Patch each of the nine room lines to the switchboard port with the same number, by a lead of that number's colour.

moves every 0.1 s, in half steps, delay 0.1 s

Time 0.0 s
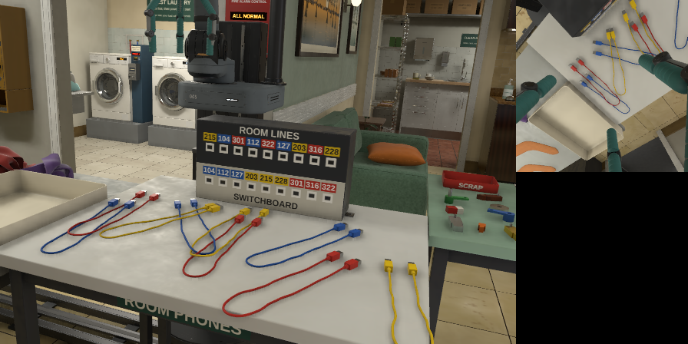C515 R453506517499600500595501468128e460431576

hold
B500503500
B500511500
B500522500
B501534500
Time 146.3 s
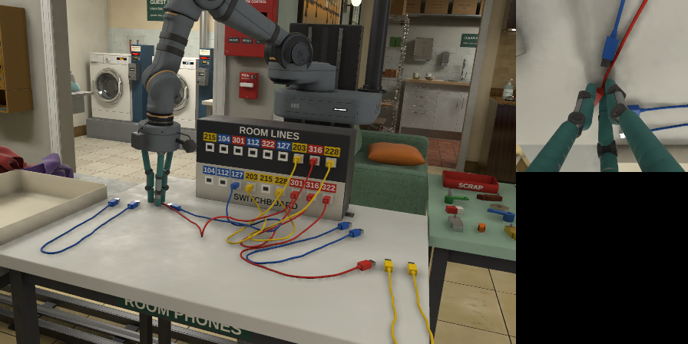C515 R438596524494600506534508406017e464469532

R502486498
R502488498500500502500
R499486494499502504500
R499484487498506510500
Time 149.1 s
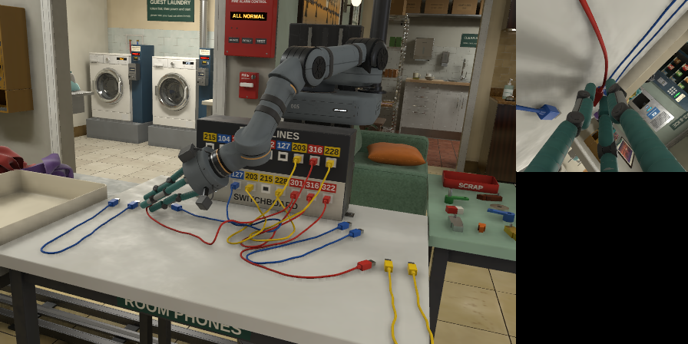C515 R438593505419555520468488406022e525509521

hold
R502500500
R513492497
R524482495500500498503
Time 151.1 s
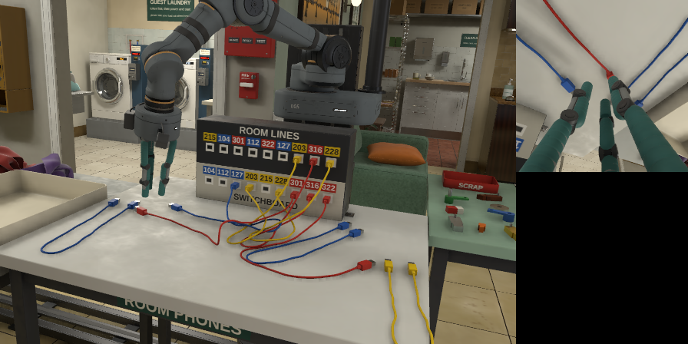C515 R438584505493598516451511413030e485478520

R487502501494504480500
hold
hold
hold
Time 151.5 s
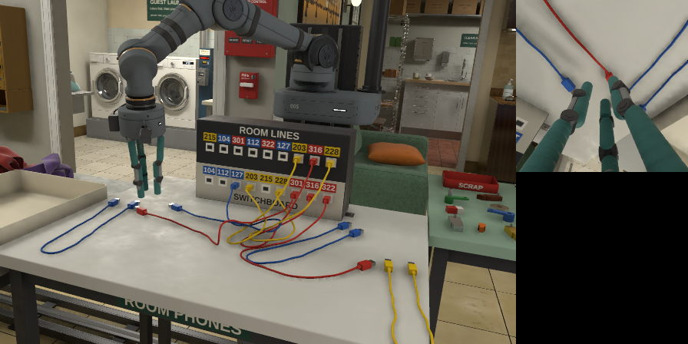C515 R437584506502599514451513414030e478480522

R498502500500486500500
R494504499500472500500
R497504497500466502500
R498504498500466502500
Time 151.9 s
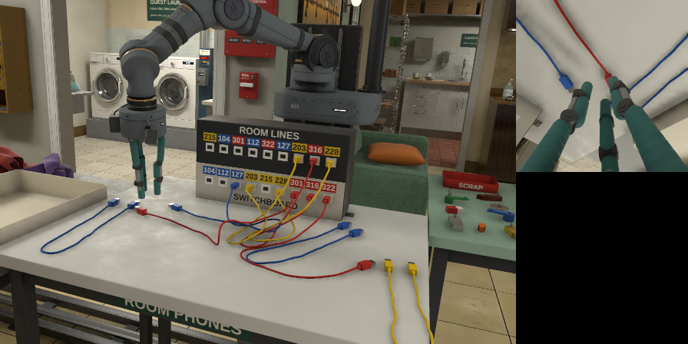C515 R436584505500599514466513407030e479479522

R498504498502466500500
R497504497502466500500
R496504499500466500500
R498502500500466500500
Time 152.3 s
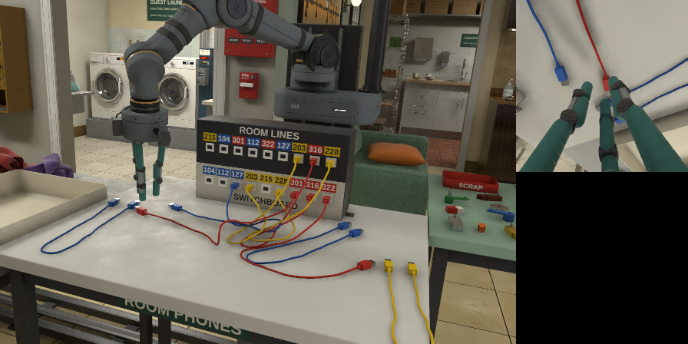C515 R436585505496599514492513401030e480478521

R498502500500466500500
R498504498500468500500
R497504497500468500500
R497504497500468500500
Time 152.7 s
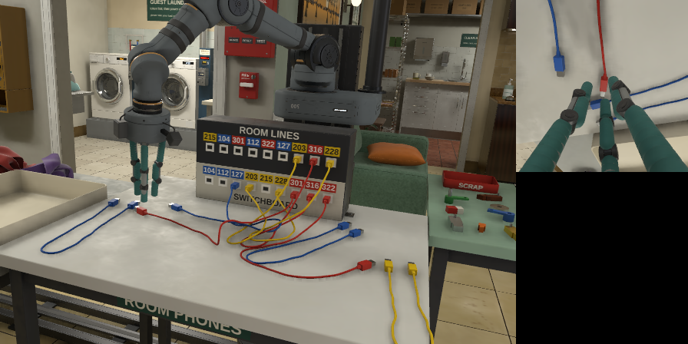C515 R435586504493599512514513402030e480477521

R497504497500466500500
R497504497500468500500
R498502498500482500500
hold
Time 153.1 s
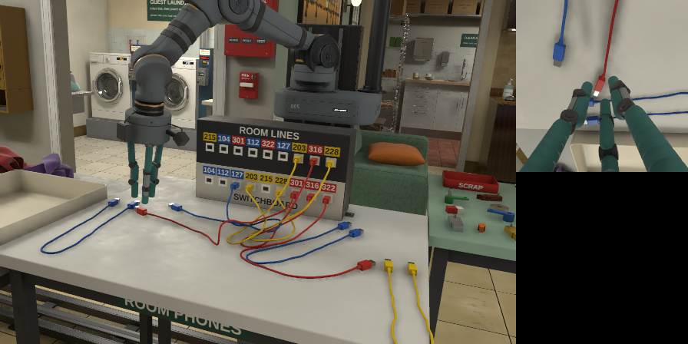C515 R435587504490599511537513408030e481477521

hold
R500514500500494500500
R500526500498486498500
R500530500498484498500
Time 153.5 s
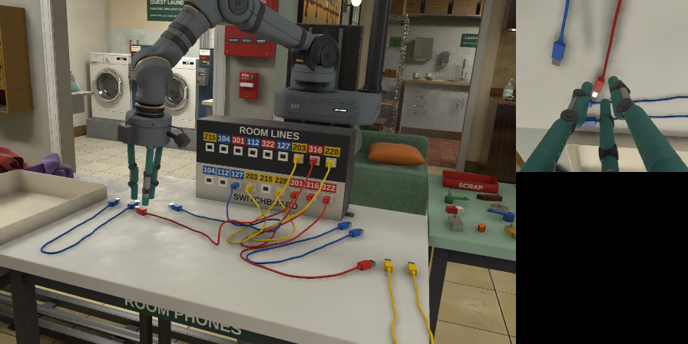C515 R435589504490599510541513410030e480477521

R498526500498488498500
R500522498
R500520500
R500516500
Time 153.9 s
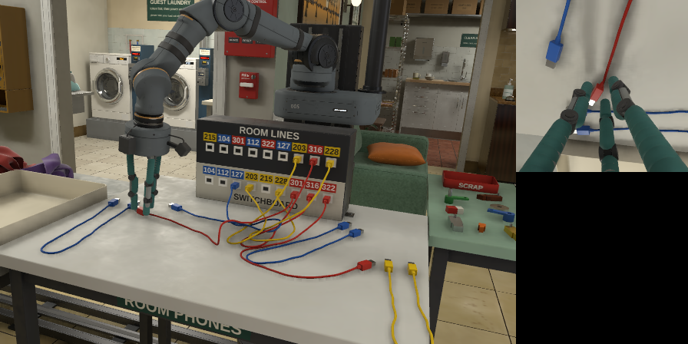C515 R435594503491599509548512413030e478481521

R500512500
hold
R500500500500498502480
R500500500500496500500
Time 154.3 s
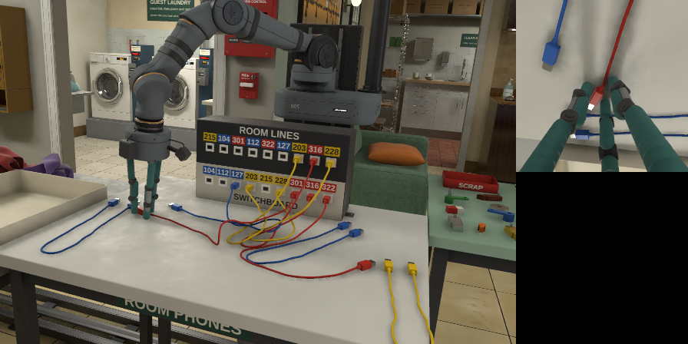C515 R435596504491599508548512413030e478482521

R500500500500494500500
R500500500500494500500
hold
hold
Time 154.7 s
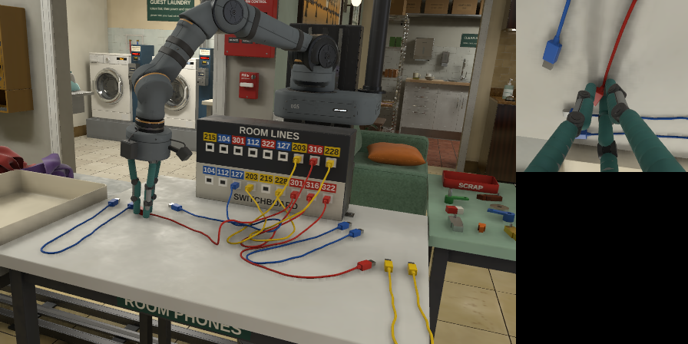C515 R435596504490599508551512415018e478482521

hold
hold
hold
hold
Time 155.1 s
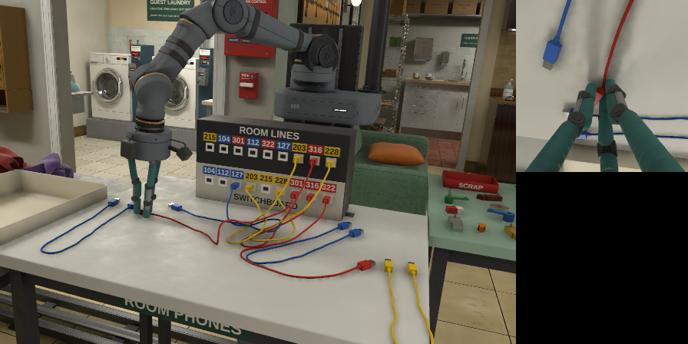C515 R435596504490599508551512415017e478482521

hold
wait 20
R500490500
R502480500
R507472504501502494500
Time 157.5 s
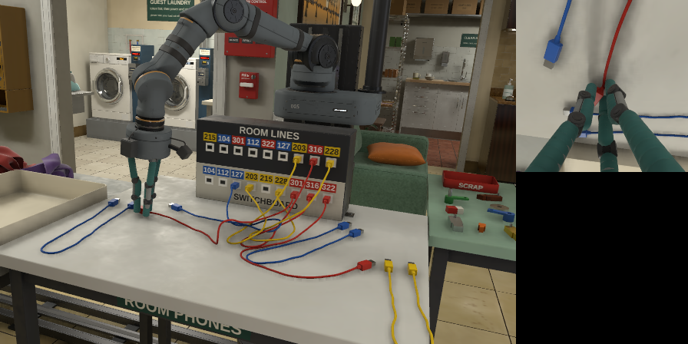C515 R435594503490599508551512415017e478480521

R513468505503506488500
R521464507504508484500
R532464511504510480500
R542466514506514475500
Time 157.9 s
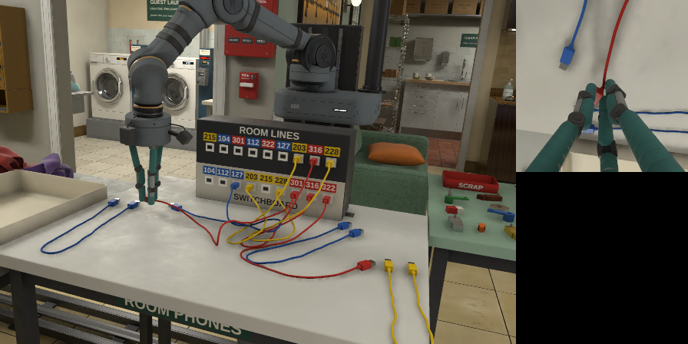C515 R440586505502599511547509412017e477475522

R545468516507516471500
R549472517505516468500
R553474518505516468500
R555472519507514471500
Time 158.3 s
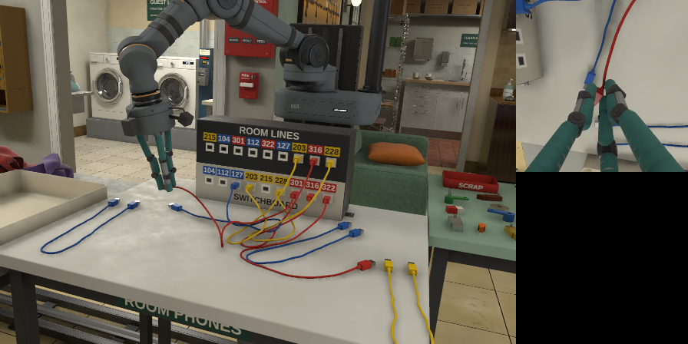C515 R450580509524596513537503407017e473474525

R556472517507514469500
R553474518507516469500
R549476517507516469500
R545478516505516468500
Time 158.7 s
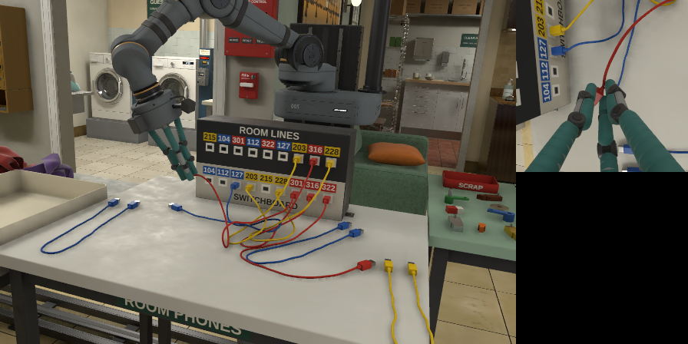C515 R462574513546588514527501404017e469474527

R542480516507516469500
R538482515507516469500
R536484514507516471500
R532486513505516470500
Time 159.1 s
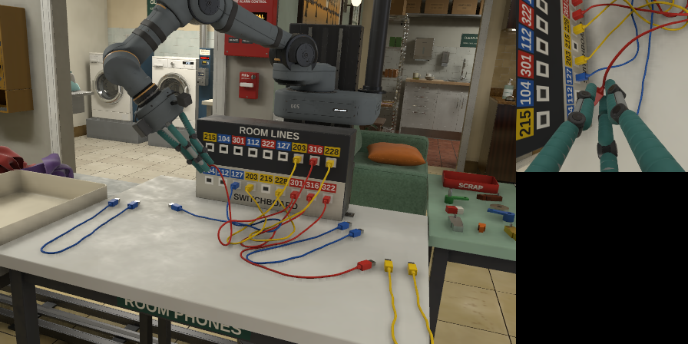C515 R470570515564576511516500401017e464477529

R528488511505514470500
R524492510507514471500
R522492511507516469500
R519492508505516468500
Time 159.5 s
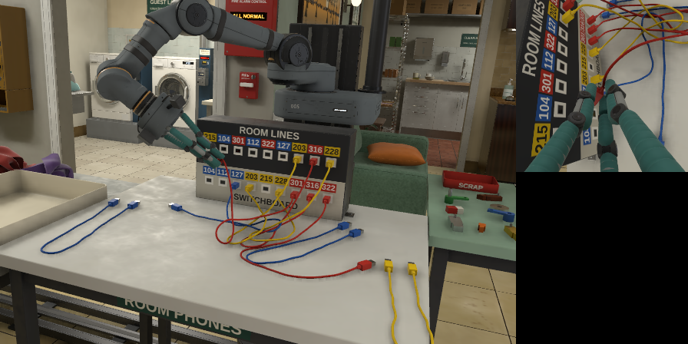C515 R476568518581559506505503400017e457484533

R515494507505516470500
R513496507506516473500
R511496505507516471500
R510496502507516471500
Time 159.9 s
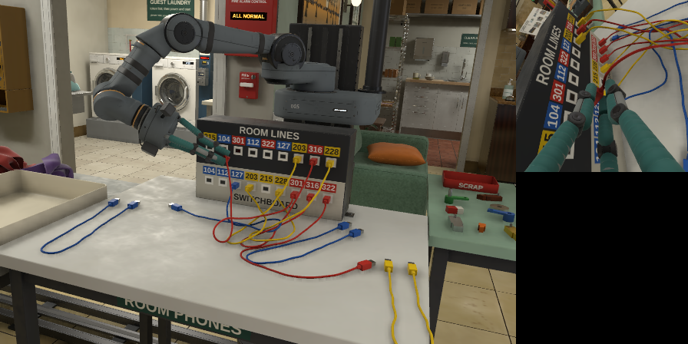C515 R480566519593537497493508401017e449497539

R505496503507516471500
R505496503505516470500
R506496501504516472500
R504496501506514475500
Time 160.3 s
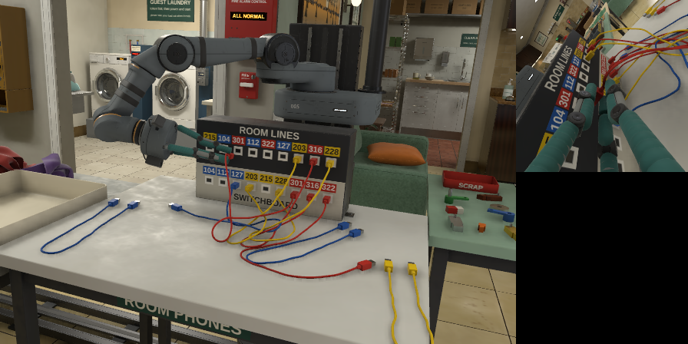C515 R481565520598515486484515402017e444509545

R504498501505512479500
R504498501504508484500
R502498500503506488500
R500500500501504494500
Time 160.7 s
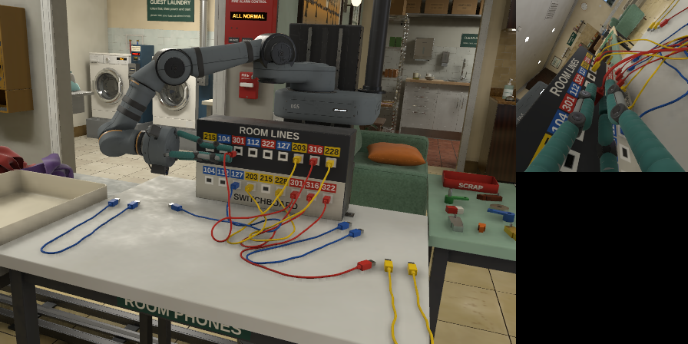C515 R482565520598504480480520404017e443515548

R500500500
hold
hold
hold
hold
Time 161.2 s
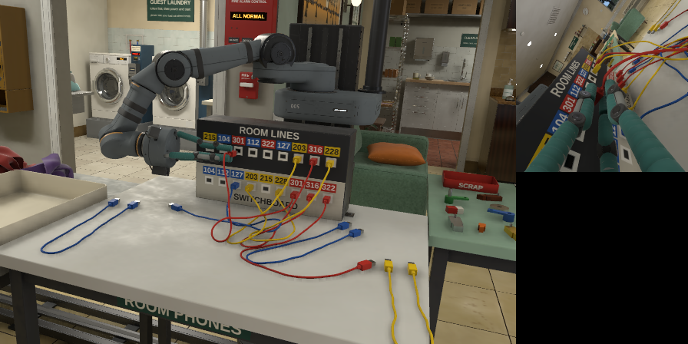C515 R482565520598502479479521404017e443516549

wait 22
R502500502500500498500
R505500507503500497500
R504500511505500497500
R504500511
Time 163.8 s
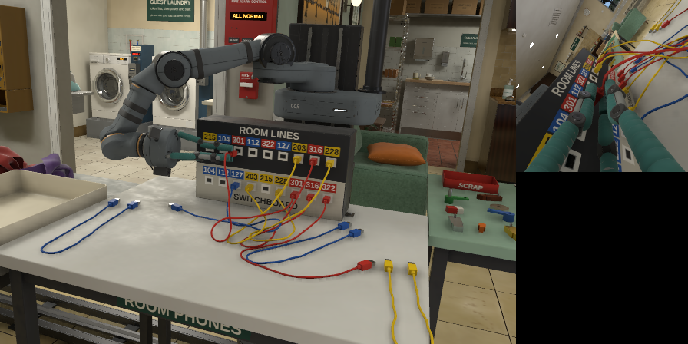C515 R482565521598501479479523405017e442516549

R504500511
R504500509
R504500509
R504500511498500500500
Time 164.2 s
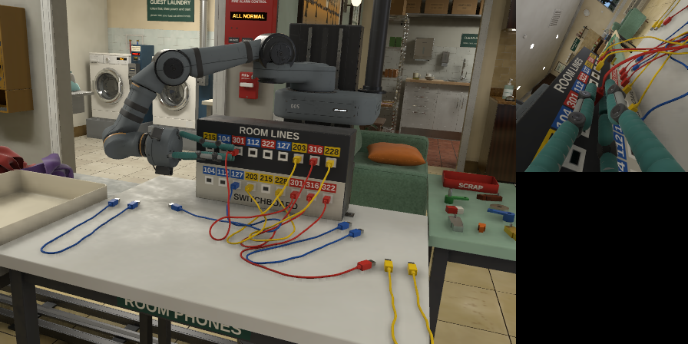C515 R483565524598501479479523405017e442515550

R504498511498500502500
R504498511498500502500
R505498513
R507498516498498500500
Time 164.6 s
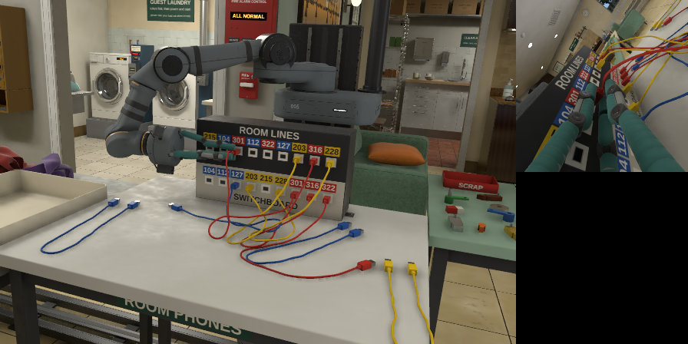C515 R484565525597502478478521405017e441513551

R506498518
R507498522
R509498525
R509498525
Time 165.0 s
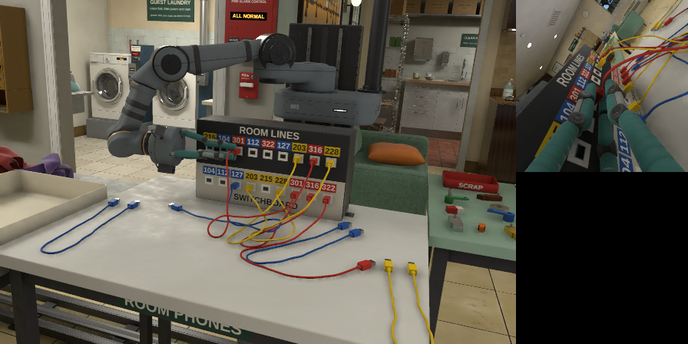C515 R484565526597502477477520405016e441513552

R509498525
R510498527
R512498529
R513498532
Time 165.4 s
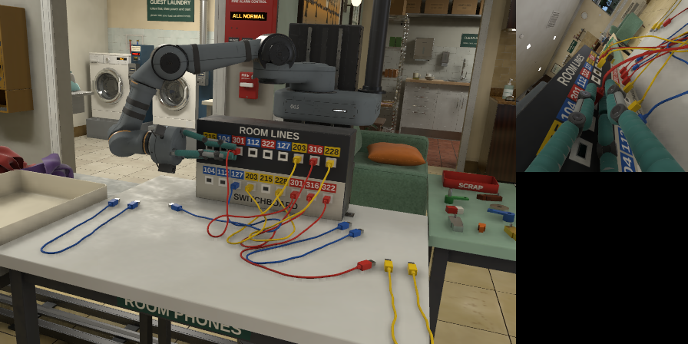C515 R484565526597502475476520405016e441511554

R515498534
R503496507500500500500
hold
hold
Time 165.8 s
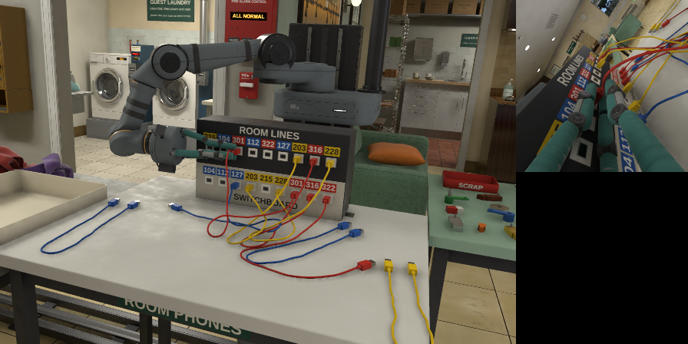C515 R484565526597502474475520405016e441511554

hold
hold
hold
R502496502
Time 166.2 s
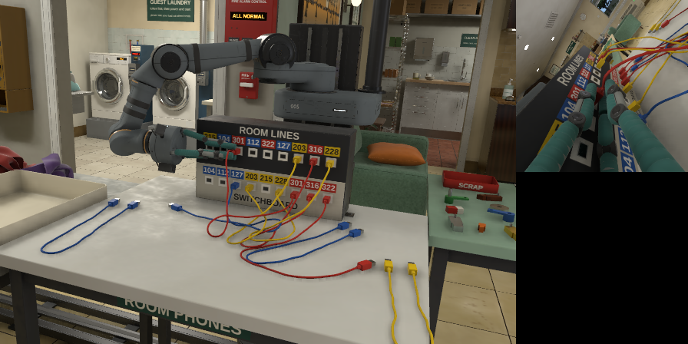C515 R484564526597502474474520405016e441511554

R499496496
hold
R499496496
hold
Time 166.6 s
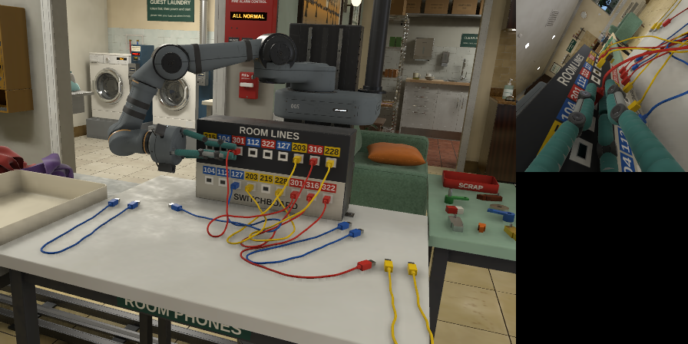C515 R484565526597502476476519405016e441512553

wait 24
R500500500500500500500
hold
hold
hold
R500500500500500500510
R500500500500500500508
hold
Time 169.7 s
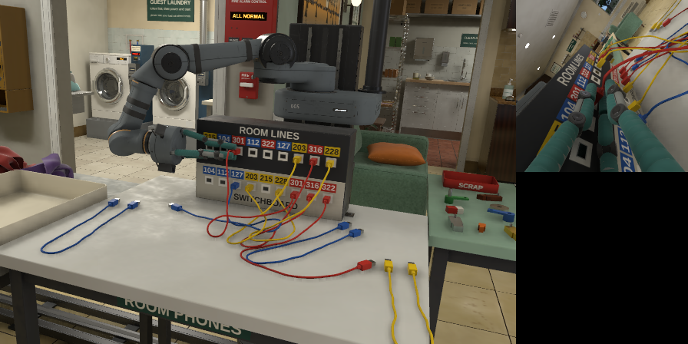C515 R484564526597502476476520405018e441512553

hold
hold
hold
R492498498
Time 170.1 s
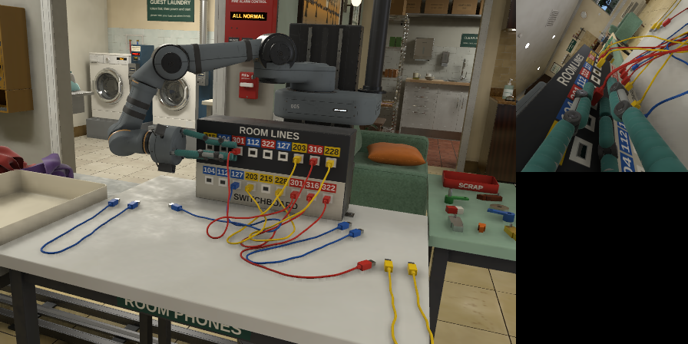C515 R484565526597502476476520405025e441512553

R482496496
R479498495499498504500
R476500497498496510500
R478502497496490520500
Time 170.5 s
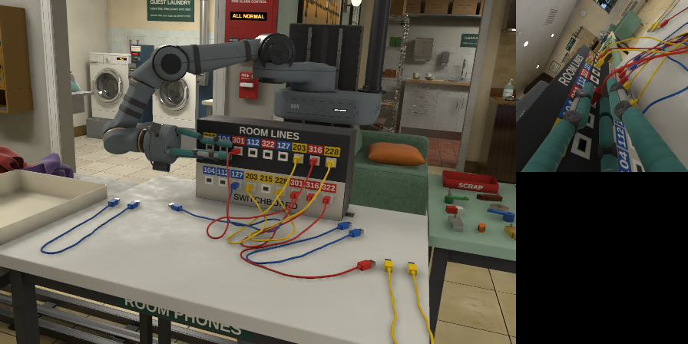C515 R480564526597505477477518405025e441513553

R482504498496486526505
R486504497495484530500
R486504497495484532500
R486504497495484532500
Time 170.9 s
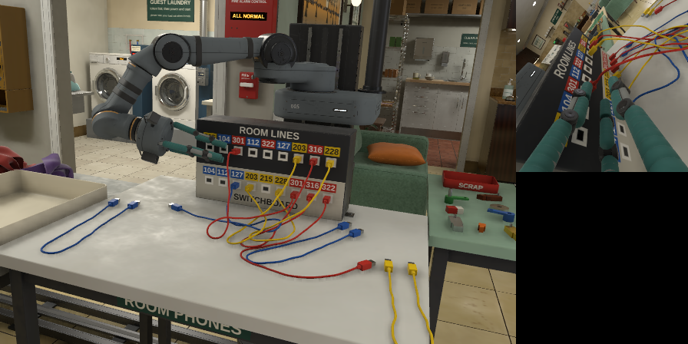C515 R476565525596523487484511402030e442505549

R488504497495484530500
R487504495495484530500
R485504493495484530500
R485504493495484530500
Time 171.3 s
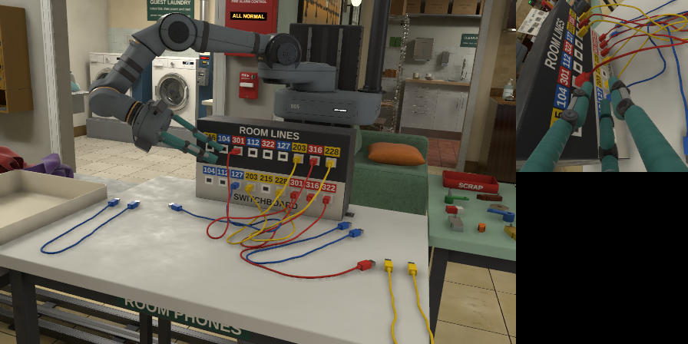C515 R473566524589545497494505400030e446493543

R487506495495484530500
R485506495495484532500
R485508493495484532500
R485510493495484530500
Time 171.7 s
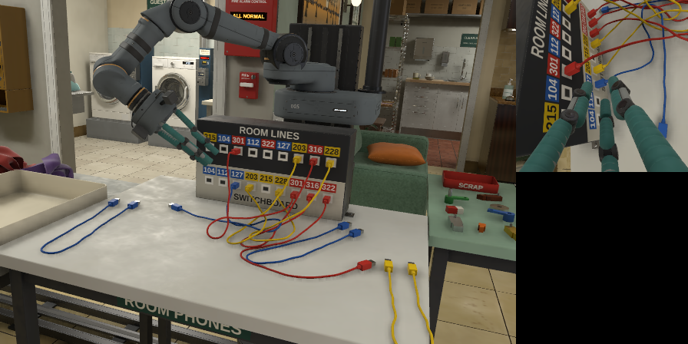C515 R470568523574567505506500400030e455480537

R483512492495482530500
R482516490495482532500
R484518490495484532500
R484520488495484530500
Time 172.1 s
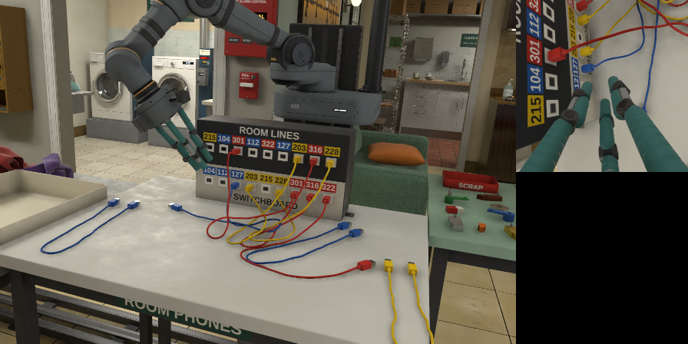C515 R466571521558581510518499402030e462473534

R482522488495484530500
R480526487497484532500
R480526487497484532500
R483526486495484532500
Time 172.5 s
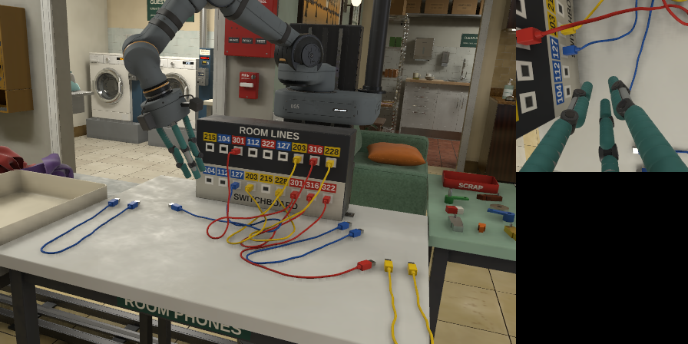C515 R462576518537592513530502405030e471468530

R481526485495484532500
R481528485495484532500
R480526487495484532500
R482522488495484532500
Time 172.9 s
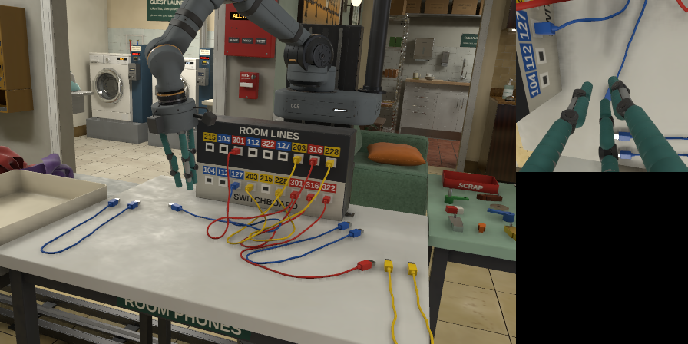C515 R458583515510599512542507409030e483464526

R484518488495486530500e545502490
R488514491497488524500
R493510494498490516500
R497506497500496508500
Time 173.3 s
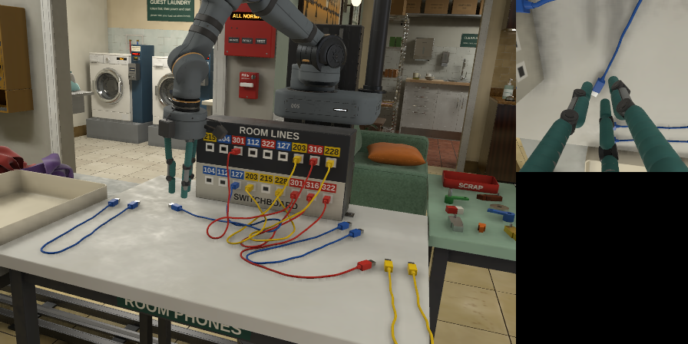C515 R455586513491599509548512413030e490464525

R496502499499500504500
hold
hold
R500510502502498500500
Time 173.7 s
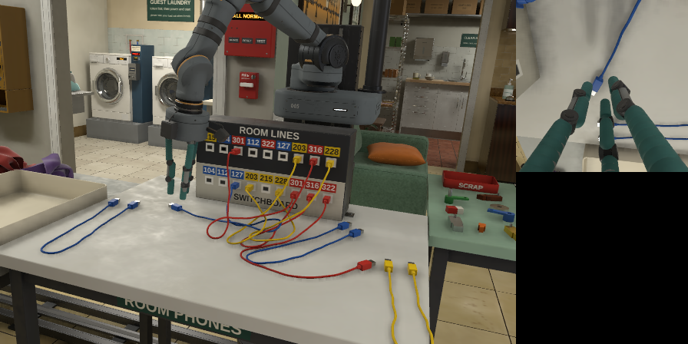C515 R455586512490599508548512413030e491464525

R499520504
R500524502
R498524502500498500500
R498522502
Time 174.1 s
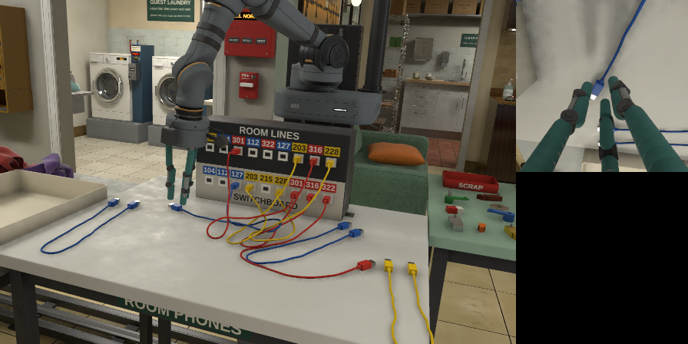C515 R455590513489599509549513414030e490467524

R500520502
R500518500
R500514500
R500512500
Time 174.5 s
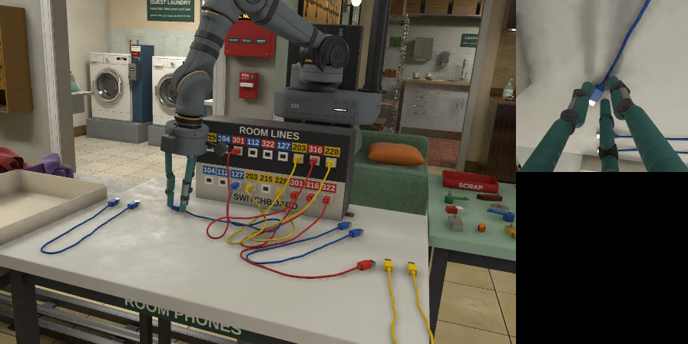C515 R454595513489599509550513414030e488471523

R500508500
hold
R500500500500498500480
R500500500500496500500
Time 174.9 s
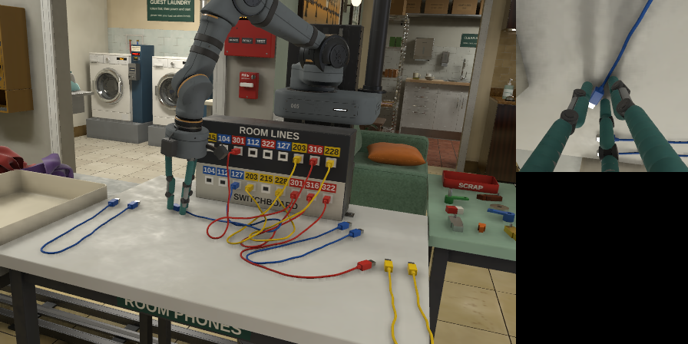C515 R454596513489599509550513414030e488472523

R500500500500494500500
hold
R500500500500498500500
hold
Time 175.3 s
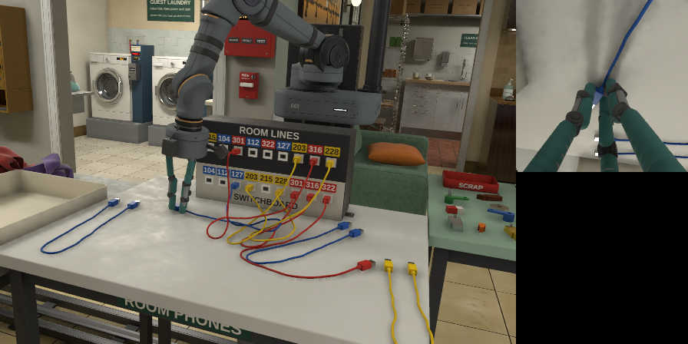C515 R454596513489599508553513416020e488472523

hold
hold
hold
hold
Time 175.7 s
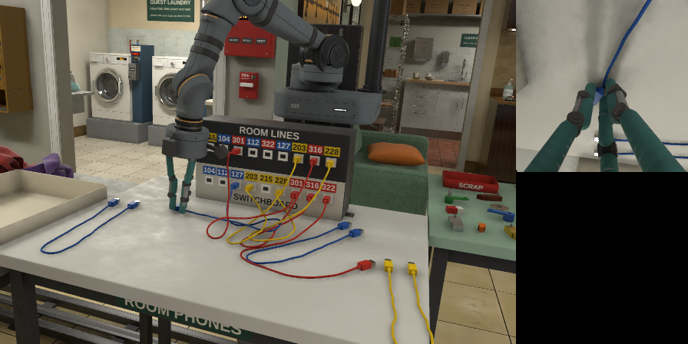C515 R455596513489599508553513416019e488472523

hold
R504478499
R513454499500504500500
R523436497500516500500
R532430495502528500500
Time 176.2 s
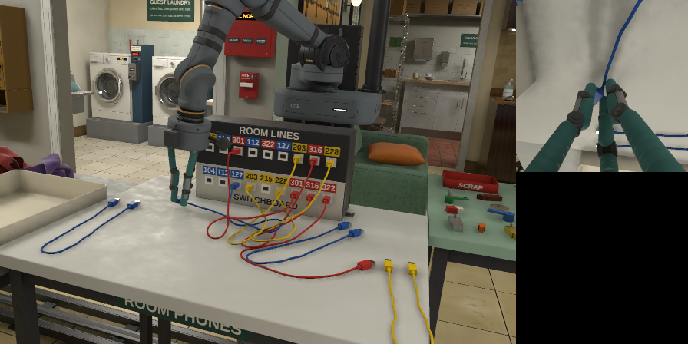C515 R456589513489599508550513414019e490468524

R532432493502532498500
R530438495500534498500
R528448496500534498500
R528452496502534498500
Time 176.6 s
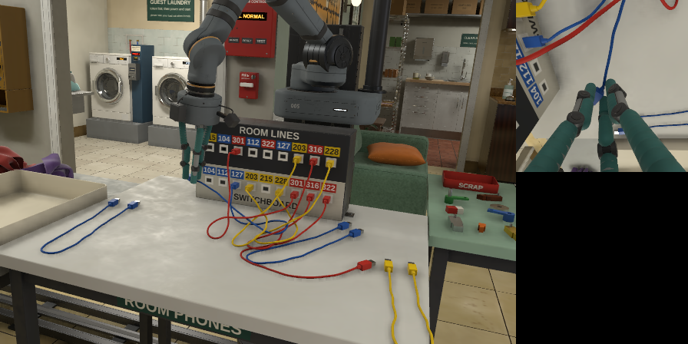C515 R463575512491599511528513405019e499457525

R532454495502536500500
R534456495500536500500
R538460496500534500500
R540466495500534498500
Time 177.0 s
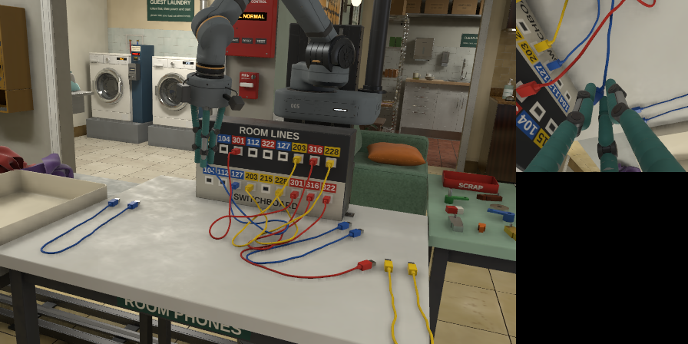C515 R470565511494599513501513401019e507451527

R544472496500534498500
R548476497500532498500
R552480497502532500500
R558484497502532500500
